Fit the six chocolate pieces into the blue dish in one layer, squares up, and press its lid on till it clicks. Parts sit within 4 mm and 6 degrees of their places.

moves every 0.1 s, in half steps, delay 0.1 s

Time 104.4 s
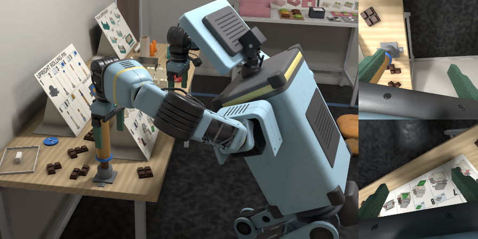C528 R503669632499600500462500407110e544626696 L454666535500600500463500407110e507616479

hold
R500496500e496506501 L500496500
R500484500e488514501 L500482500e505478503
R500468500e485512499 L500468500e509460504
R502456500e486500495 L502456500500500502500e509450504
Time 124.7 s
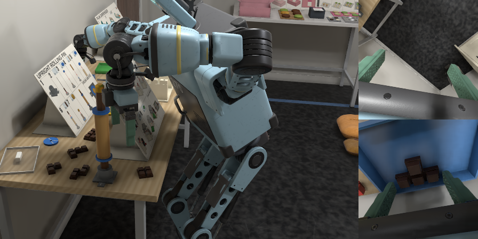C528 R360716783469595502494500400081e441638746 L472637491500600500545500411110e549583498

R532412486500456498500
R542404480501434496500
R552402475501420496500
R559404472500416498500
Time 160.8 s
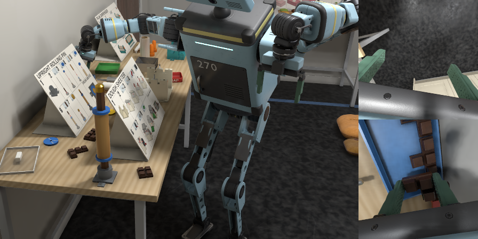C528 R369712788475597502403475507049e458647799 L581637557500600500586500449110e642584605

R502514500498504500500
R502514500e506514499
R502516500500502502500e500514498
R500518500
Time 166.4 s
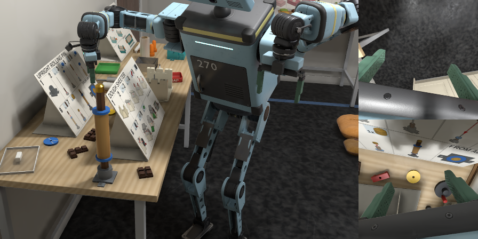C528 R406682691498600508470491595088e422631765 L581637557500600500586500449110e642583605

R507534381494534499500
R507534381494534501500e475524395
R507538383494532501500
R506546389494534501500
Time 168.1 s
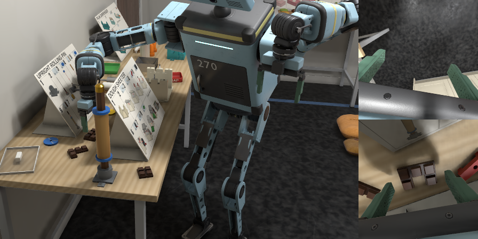C528 R415714641500600500527500596088e414650718 L581637557500600500586500449110e642583605

R507522494
R507524494
R505528497
R502526500
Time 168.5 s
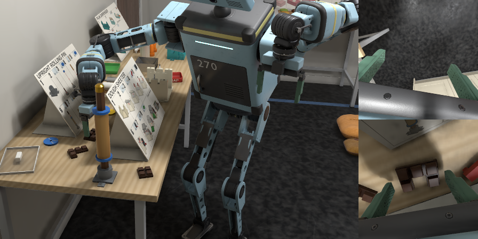C528 R417719640500600500527500596088e415652717 L582637557500600500586500449110e642583605

R500522500e500502498
R500516500
R500510500
hold
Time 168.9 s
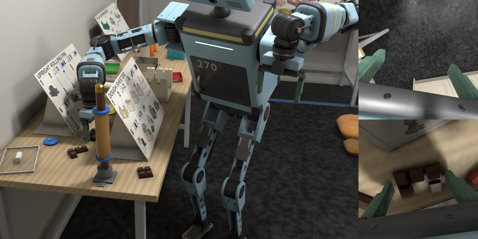C528 R417723640500600500527500596088e415653716 L582637557500600500586500449110e642583605

R500502500
R500502500
hold
hold
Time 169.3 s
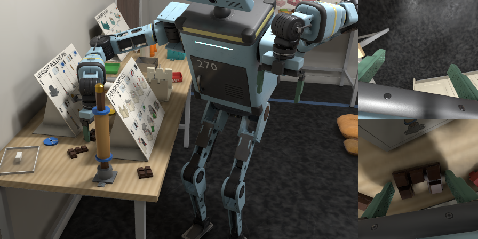C528 R417724640500600500527500596088e415654716 L581637557500600500586500449110e642583605

R500500500500500500480
hold
hold
hold
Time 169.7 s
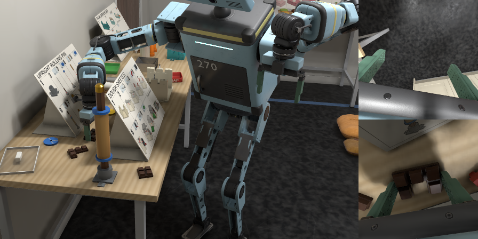C528 R417724640500600500527500596075e415654716 L581637557500600500586500449110e642583605

R500496500
R500478500500500500492
R499456502500498500500
R499434513500488500500
R496418528498474500500
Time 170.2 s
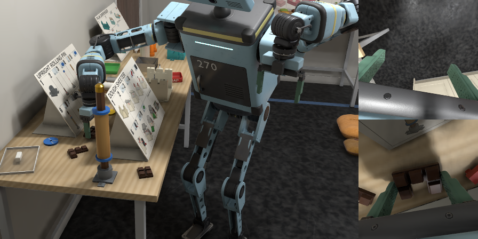C528 R417719640500600500526500596075e415652717 L581637557500600500586500449110e642583605

R495412548496456499500
R495416573498442499500
R495430592498436499500
R496444604496436499500
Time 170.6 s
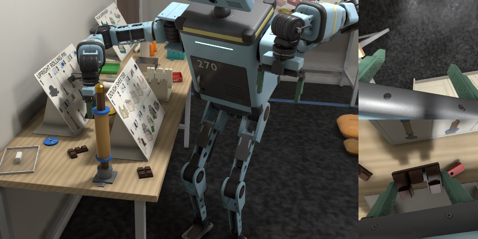C528 R416701651500600498496502600075e413644729 L581637557500600500586500449110e642583605

R495456610495436497500
R496464614497434497500
R495470616497434497500
R495472616497436497500
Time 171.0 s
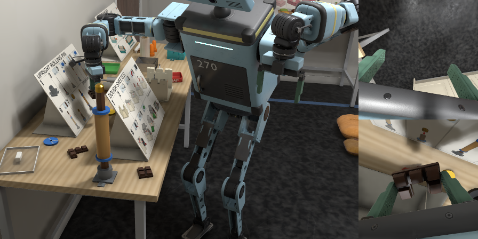C528 R415690674502600495449505586075e417635754 L581637557500600500586500449110e642583605

R495476616499436494500
R493478619499436494500e564466596
R493478619497436497500e570474588
R493480619497434497500
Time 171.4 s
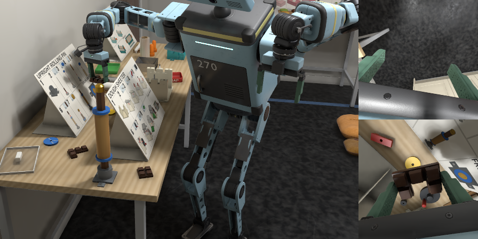C528 R414685700507600496415508551075e429627777 L582637557500600500586500449110e642583605

R494480621499434496500
R493480619501434496500
R491480619501434496500e569490549
R490482620501434494500e566496544
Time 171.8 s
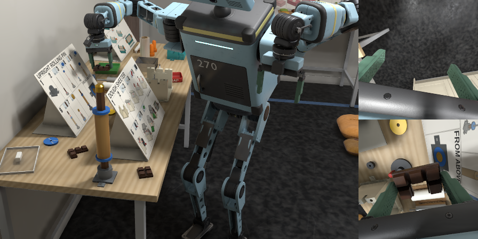C528 R412680726511599499401511505075e446621793 L582637557500600500586500449110e642583605

R483490619501436496500e557496534
R472502616501436496500e545496524
R458520609501434496500e526502512
R446534599503434497500e505504503
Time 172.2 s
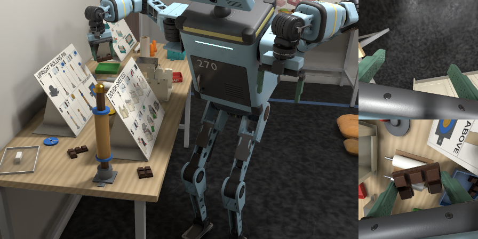C528 R409678753513599506411514458075e459620801 L582637557500600500586500449110e642583605

R433548588504434499500e486508495
R425560573504434499500e470512487
R423570566504434499500e460518481
R424574559504436501500
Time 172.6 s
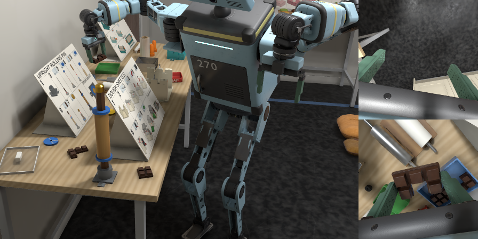C528 R395688773511598514442518420075e457622800 L582637557500600500586500449110e642583605

R432572549502442501500
R441564539502450501500
R455554527502462501500
R467544516503476503500
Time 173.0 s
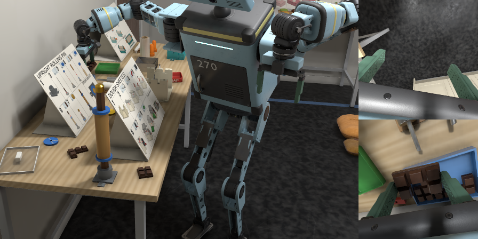C528 R381704784505598519481520404075e449626795 L581637557500600500586500449110e642583605

R480530509502488501500e487516491
R486518503e490512492
hold
hold
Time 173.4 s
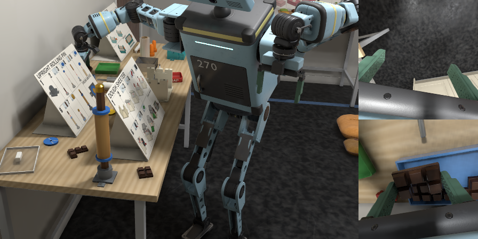C528 R376711787502598521492521403075e445629793 L581637557500600500586500449110e642583605

R500500500
hold
hold
R500506500500500502500
R502510501
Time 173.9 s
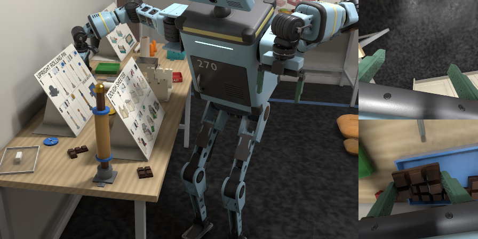C528 R376711787502598521492521403075e445629792 L581637557500600500586500449110e642583605

R503514503
R500516502498500500500
R500518500
R500518500500500502500
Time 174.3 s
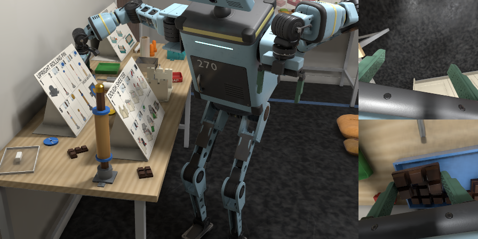C528 R376714787501598521492521403075e444629792 L582637557500600500586500449110e642583605

R500518500
R500516500
R500514500
R500512500
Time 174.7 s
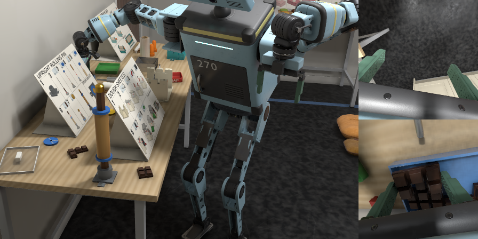C528 R376718788500598521491521403075e443630792 L582637557500600500586500449110e642583605

R502508500
R502506500
hold
hold
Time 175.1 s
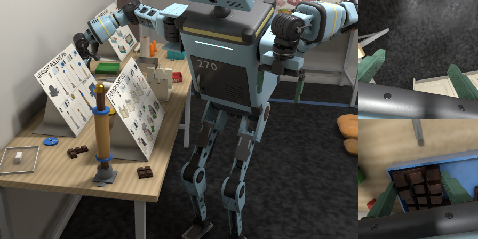C528 R376720787500598521491521403075e443630791 L581637557500600500586500449110e642583605

hold
R500500500500500500510
R500500500500500500506
hold
hold
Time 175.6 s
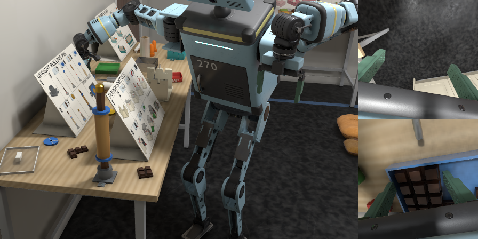C528 R376720787500598521491521403081e443630791 L582637557500600500586500449110e642583605

R500500502
R501500504
hold
R503500503
hold
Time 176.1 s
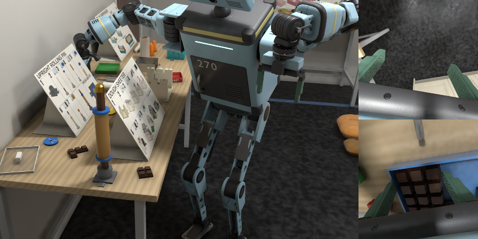C528 R377720788500598521491521403081e443630791 L581637557500600500586500449110e642583605

hold
R500496500
R500488498e505506505
R500478498e508502506
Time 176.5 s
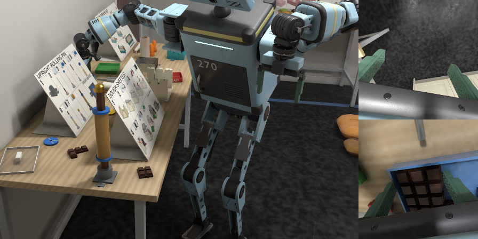C528 R377720788500598521491521403081e443630791 L581637557500600500586500449110e642583605

R500470498
R500468500
R500472500
R500480500
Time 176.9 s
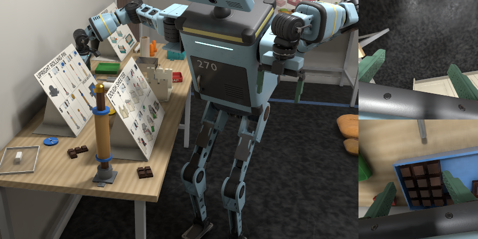C528 R377714788500598521491521403081e445629793 L582637557500600500586500449110e642583605

hold
hold
R500500500
hold
R503490495500500500481
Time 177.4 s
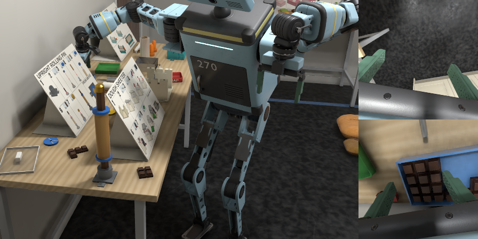C528 R377712788500598521491521403081e446628793 L581637557500600500586500449110e642583605

R511474487
R520452479e522488515
R528432471e527484518
R534418461498498499500e533476519
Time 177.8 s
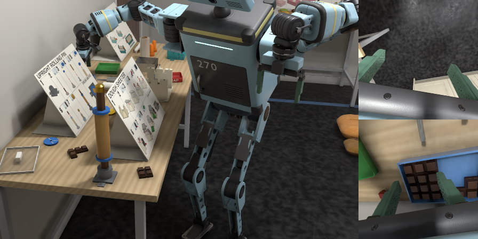C528 R379706785500598521491521403062e449627795 L581637557500600500586500449110e642583605

R539406456498496499500e533476517
R540404445498496499500e528480514
R542410434498496499500e516480506
R543426420498496499500e502486500
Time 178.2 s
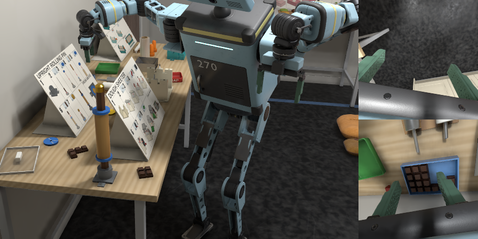C528 R387686775500598519493519402062e456622799 L582637557500600500586500449110e642583605

R540446402498496499500e486494491
R536470391498496499500e466498479
R530494384498496499500e452508470
R527508382498496499500e442514463
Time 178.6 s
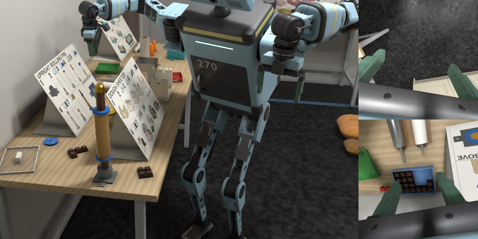C528 R396673755499598518496518402062e453620797 L582637557500600500586500449110e642583605

R527514380498496499500e435516454
R525516383498496499500e434516448
R525518381498496499500e429522437
R525518381498496499500
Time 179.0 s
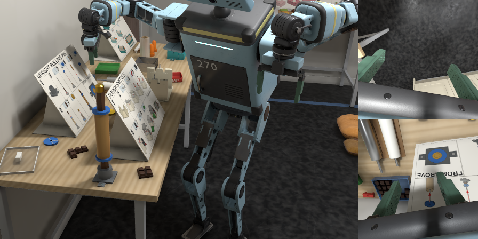C528 R401676729499599517499517401062e440623788 L581637557500600500586500449110e642583605

R525518383498496499500
R525516383496496501500
R525516383496496501500
R525510383498496499500
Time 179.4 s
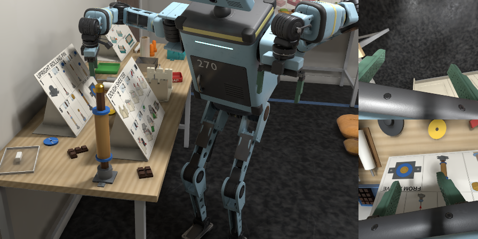C528 R407680703499599515502515401062e425629770 L581637557500600500586500449110e642583605

R527500382498494499500
R528484384
R531466390496496501500
R533448398496496501500e483496393
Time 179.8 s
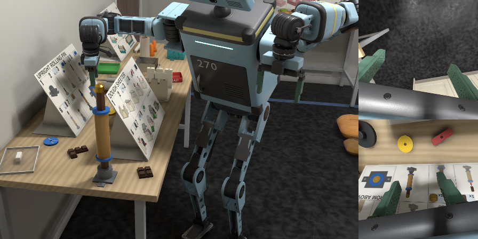C528 R413679677499599513506513401062e415636746 L581637557500600500586500449110e642583605

R532432408498496499500e490466399
R529420417498496499500e498440412
R530414421496494501500e505426419
R531412425e513414425
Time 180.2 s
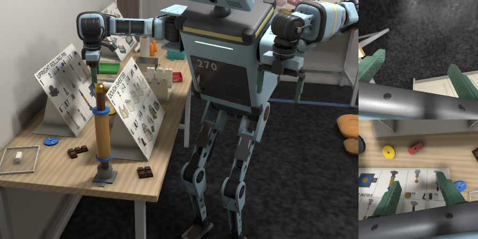C528 R420663654499599511509511401062e412625720 L581637557500600500586500449110e642583605

R531410425498496499500e525404430 Le500498500
R531410423498496499500e535400432
R531412425498496499500e546402434
R531408425496496501500e550420435
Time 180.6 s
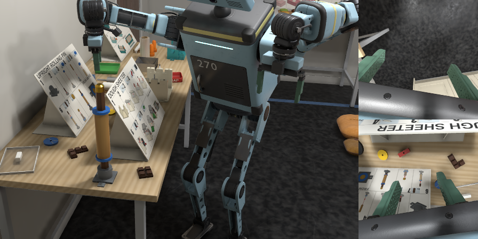C528 R426646639499599510512510401062e417609708 L581637557500600500586500449110e642583605

R529410425496496501500e557430431
R533416422498496499500e566440425
R538420419496496499500
R550442418496494501500
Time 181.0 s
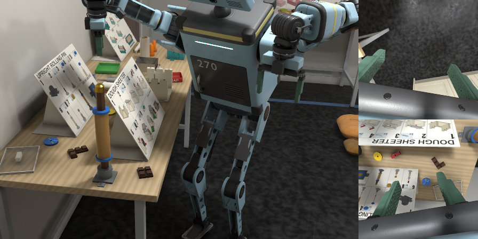C528 R433626623499600508515508401062e430593692 L581637557500600500586500449110e642583605

R567474418
R577514428498496500500
R581550442498496499500
R578574455498496499500
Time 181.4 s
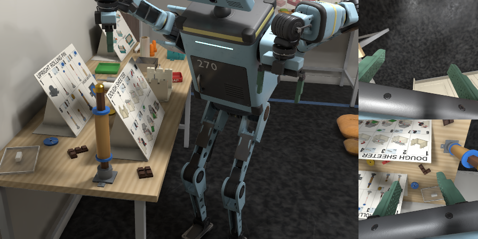C528 R449621604498600506518507402062e446592672 L582637557500600500586500449110e642583605

R575586461498496500500e512526472
R576588463496496501500e514524472
R576588463496496499500
R570592465
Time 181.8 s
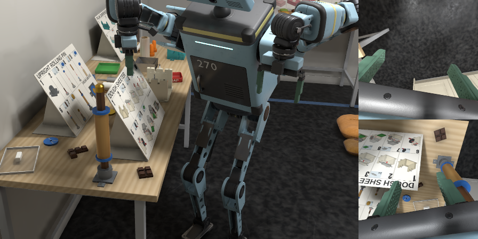C528 R466639595498600504522505402062e449598666 L581637557500600500586500449110e642583605

R560598467498496499500
R548604468
R536610471498496499500
R524614472498496499500
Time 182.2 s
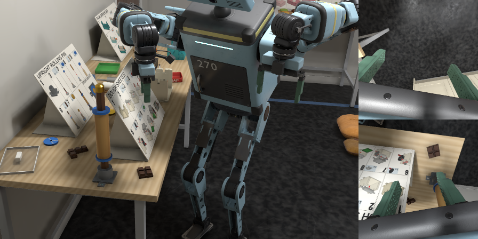C528 R477659589499600504524504403062e453606659 L581637557500600500586500449110e642583605

R512616474496496499500
R505618476
R499618478498496499500
R499612480
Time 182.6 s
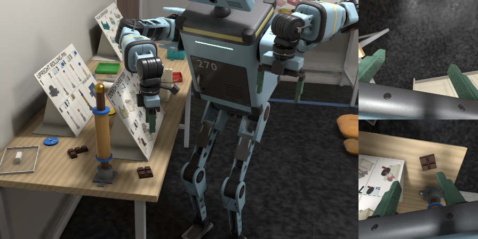C528 R481684583500600502527502404062e455620654 L581637557500600500586500449110e642583605

R498600482496496501500
R498582484
R499562488
R500544492
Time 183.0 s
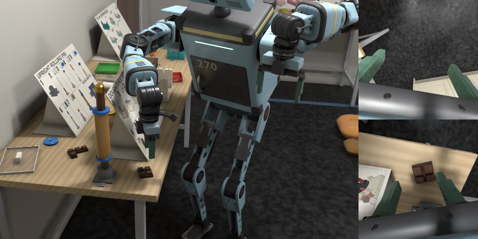C528 R481706579500600500530500404062e460634651 L581637557500600500586500449110e642583605

R499528494
R500516498
hold
hold
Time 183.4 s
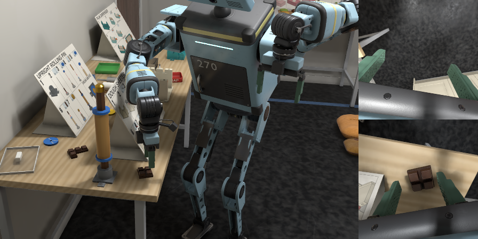C528 R481713577500600500530500404062e462639650 L581637557500600500586500449110e642583605

hold
R493506496
R486514493500498498500
R484524492
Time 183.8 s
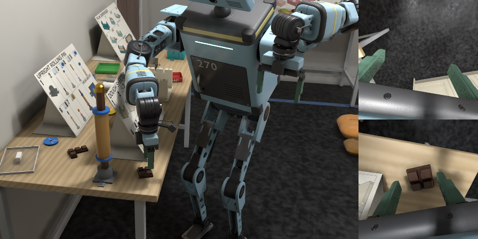C528 R480714577500600500530500405062e463639650 L582637557500600500586500449110e642583605

R484526492
R490528494
R496526499
R498522500
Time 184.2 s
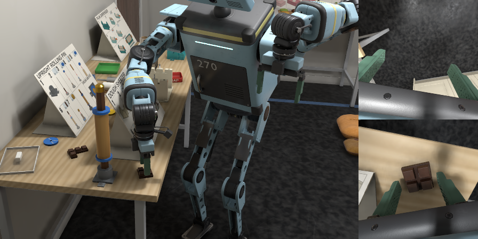C528 R477720576501600500531500405062e465644649 L581637557500600500586500449110e642583605

R500516500
R500512500
R500506498
hold
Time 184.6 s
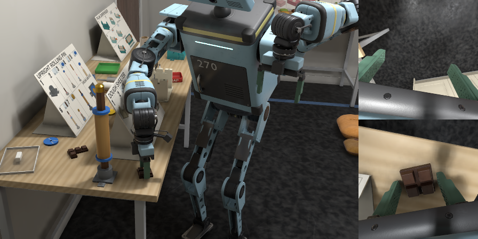C528 R477723576500600500530500405062e467646649 L581637557500600500586500449110e642583605

hold
hold
R500500500500500500480
hold
hold
